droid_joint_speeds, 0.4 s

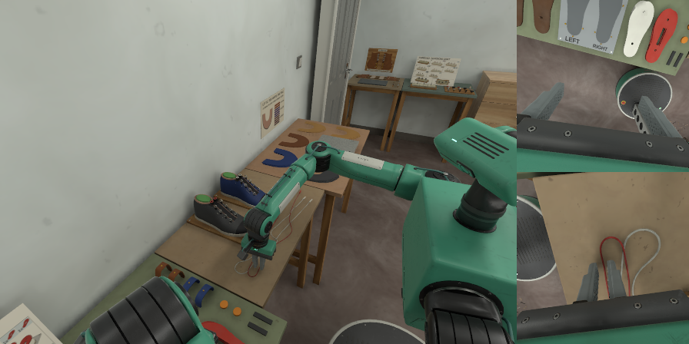R joints 93 11 -103 88 93 -78 -15, 573 47 27, 0 1 -100, 100 3 0, 14. L joints 165 70 -139 95 113 -112 19, 456 533 367, 0 0 -100, 0 -100 0, 110. Torso joints 534. Base. Camera 314 599 817, 35 -76 -54, -91 -41 -2

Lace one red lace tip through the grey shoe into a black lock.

[-0.03, -0.01, -0.02, -0.01, -0.03, 0.03, 0.00, 0.87, 0.00, 0.00, 0.00, 0.00, 0.00, 0.00, 0.00, 0.00, 0.000, 0.000, 0.000, 0.000]
